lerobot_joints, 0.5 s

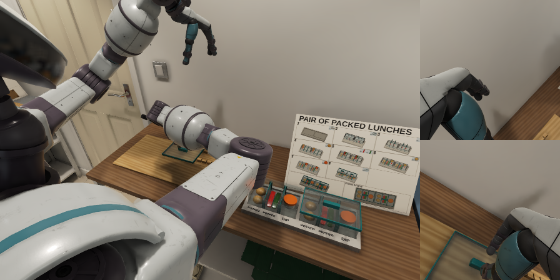R joints 93 -6 -90 82 34 -83 80, 665 356 77, 3 -1 -100, 98 18 3, 9, tips 22 37 153, 23 78 155, 9 55 93. L joints 101 44 -42 106 62 -108 43, 720 240 488, 0 0 -100, -100 0 0, 119, tips 22 14 152, 30 -130 154, 6 -130 154. Torso joints 500. Base. Camera 88 -388 716, 59 57 -57, 66 -75 -6
{"right_j1.pos": 92.9, "right_j2.pos": -6.1, "right_j3.pos": -89.6, "right_j4.pos": 82.5, "right_j5.pos": 34.1, "right_j6.pos": -83.2, "right_j7.pos": 80.3, "right_grip.pos": 7, "right_thumb_x.pos": 21.8, "right_thumb_y.pos": 37.4, "right_thumb_z.pos": 153.4, "right_index_x.pos": 23.4, "right_index_y.pos": 78.4, "right_index_z.pos": 155.2, "right_middle_x.pos": 8.8, "right_middle_y.pos": 54.6, "right_middle_z.pos": 92.9, "left_j1.pos": 101.1, "left_j2.pos": 44.5, "left_j3.pos": -42.4, "left_j4.pos": 105.8, "left_j5.pos": 61.7, "left_j6.pos": -107.8, "left_j7.pos": 43.2, "left_grip.pos": 100, "left_thumb_x.pos": 21.5, "left_thumb_y.pos": 13.6, "left_thumb_z.pos": 151.9, "left_index_x.pos": 29.9, "left_index_y.pos": -129.6, "left_index_z.pos": 153.6, "left_middle_x.pos": 5.8, "left_middle_y.pos": -130.1, "left_middle_z.pos": 154.5, "t1.pos": 499.5, "forward.pos": 0.0, "left.pos": 0.0, "turn_left.pos": 0.0}

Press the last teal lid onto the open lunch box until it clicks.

{"right_j1.pos": 91.6, "right_j2.pos": -5.9, "right_j3.pos": -89.2, "right_j4.pos": 82.5, "right_j5.pos": 32.7, "right_j6.pos": -82.8, "right_j7.pos": 80.1, "right_grip.pos": 7, "right_thumb_x.pos": 21.7, "right_thumb_y.pos": 37.5, "right_thumb_z.pos": 153.4, "right_index_x.pos": 23.4, "right_index_y.pos": 78.3, "right_index_z.pos": 155.2, "right_middle_x.pos": 8.4, "right_middle_y.pos": 54.6, "right_middle_z.pos": 92.3, "left_j1.pos": 101.1, "left_j2.pos": 44.5, "left_j3.pos": -42.4, "left_j4.pos": 105.7, "left_j5.pos": 61.7, "left_j6.pos": -107.8, "left_j7.pos": 43.1, "left_grip.pos": 100, "left_thumb_x.pos": 21.5, "left_thumb_y.pos": 13.6, "left_thumb_z.pos": 151.9, "left_index_x.pos": 29.9, "left_index_y.pos": -129.6, "left_index_z.pos": 153.6, "left_middle_x.pos": 5.8, "left_middle_y.pos": -130.1, "left_middle_z.pos": 154.5, "t1.pos": 499.4, "forward.pos": -0.1, "left.pos": 0.0, "turn_left.pos": 0.0}
